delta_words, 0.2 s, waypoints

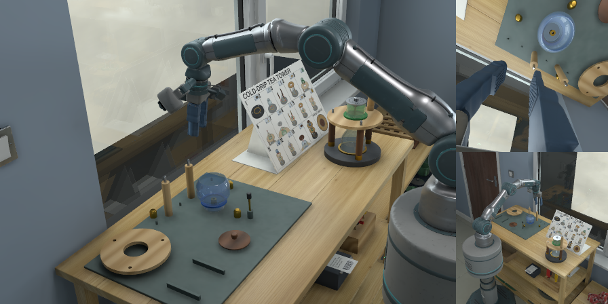R -133 707 1502, -13 99 5, -34 0 -94, 43. Base. Camera 946, -2 46 89, 100 4 0

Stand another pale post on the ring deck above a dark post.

R left 34 down 56 near 16 ccw 1 tipleft 1 B501501500
